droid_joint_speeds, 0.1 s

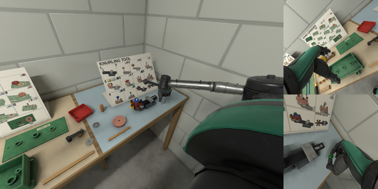R joints 43 85 -56 107 41 -72 92, 448 -508 909, 1 -3 -100, 52 -85 3, 4, tips 17 33 107, 18 58 108, 6 45 63, -11 43 56, -22 42 51. L joints 40 61 -14 130 58 -98 41, 439 264 1102, 0 0 -100, -100 0 0, 96, tips 15 12 123, 21 -106 124, 4 -106 125, -13 -107 122, -28 -104 102. Torso joints 298. Base. Head -38 34. Camera 101 -54 1367, 61 -50 -61, -61 -79 4

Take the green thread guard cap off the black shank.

[-0.17, -0.18, -0.10, -0.21, -0.24, 0.20, 0.16, 1.00, 0.000, 0.000, 0.000, 0.000, 0.000, 0.000, 0.000, 0.000, 0.000, 0.000, 0.000, 0.000, 0.000, 0.000, 0.000, -0.01, 0.01, 0.02, 0.01, 0.01, 0.00, 0.00, 0.00, 0.000, 0.000, 0.000, 0.000, 0.000, 0.000, 0.000, 0.000, 0.000, 0.000, 0.000, 0.000, 0.000, 0.000, 0.000, 0.000, 0.000, 0.000, 0.00, 0.00, 0.00]
